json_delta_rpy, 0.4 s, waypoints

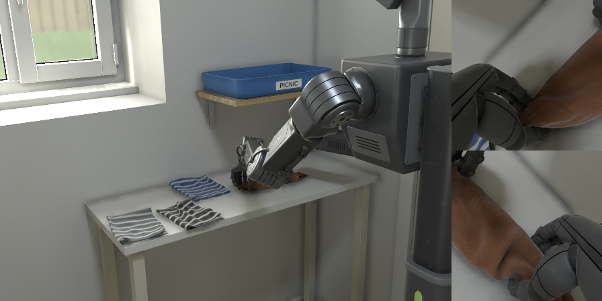R 646 -85 812, 1 7 -100, 98 20 2, 28, tips 13 20 104, 17 61 105, 4 61 104, -11 59 103, -23 59 92. L 660 57 812, 1 -7 -100, -99 13 -2, 24, tips 13 -24 104, 17 -59 106, 3 -62 105, -11 -55 102, -23 -57 91. Base. Camera -695 891 1420, 84 -47 -29, -49 -87 -3

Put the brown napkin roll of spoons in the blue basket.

{"right": {"position": {"x": 0.0, "y": -0.6, "z": -1.8}, "rotation": {"roll": 0.0, "pitch": 0.1, "yaw": 0.0}, "grip": 0.45, "thumb": {"thumb_x": -0.9, "thumb_y": -6.4, "thumb_z": 1.4}, "index": {"index_x": 0.0, "index_y": 1.8, "index_z": 0.0}, "middle": {"middle_x": 0.0, "middle_y": 2.0, "middle_z": 1.1}, "ring": {"ring_x": 0.0, "ring_y": 5.0, "ring_z": -1.0}, "little": {"little_x": 0.0, "little_y": 6.0, "little_z": 0.0}}, "left": {"position": {"x": 0.1, "y": -0.4, "z": -1.9}, "rotation": {"roll": 0.0, "pitch": 0.3, "yaw": 0.0}, "grip": 0.46, "thumb": {"thumb_x": -1.0, "thumb_y": 10.5, "thumb_z": 0.7}, "index": {"index_x": 0.0, "index_y": -3.2, "index_z": -0.5}, "middle": {"middle_x": 0.0, "middle_y": -2.0, "middle_z": 0.0}, "ring": {"ring_x": 0.0, "ring_y": -8.0, "ring_z": 0.0}, "little": {"little_x": 0.0, "little_y": -9.0, "little_z": 0.0}}}
